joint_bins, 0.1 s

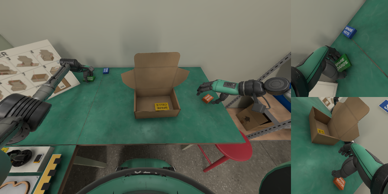R joints -23 74 20 114 106 -47 -53, 435 -319 908, 20 12 -97, 56 80 21, 69, tips 15 5 124, 21 89 125, 4 89 125, -12 90 122, -27 88 110. L joints 61 31 -35 40 39 -48 -9, 694 429 817, 1 21 -98, -100 5 0, 55, tips 15 -11 124, 21 -83 126, 4 -80 125, -12 -81 122, -27 -82 109. Torso joints 263. Base. Head 0 46. Camera 125 0 1309, 62 0 -79, 0 -100 0

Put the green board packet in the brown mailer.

128 128 128 128 128 128 128 185 128 128 128 128 128 128 128 128 128 128 128 128 128 128 128 128 128 128 128 128 128 128 127 128 127 128 128 129 128 128 129 128 128 129 128 128 128 128 128 128 128 128 128 128
